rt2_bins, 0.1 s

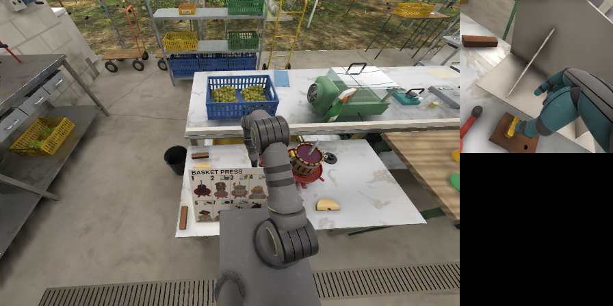R 415 10 136, -3 -20 -98, -99 11 0, 35, tips 13 7 104, 12 72 105, 5 37 62. Base. Camera 12 156 807, 58 -2 -82, -4 -100 0

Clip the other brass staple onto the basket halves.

0 128 129 122 128 128 130 145 128 128 128 128 128 128 128 128 128 128 128 128
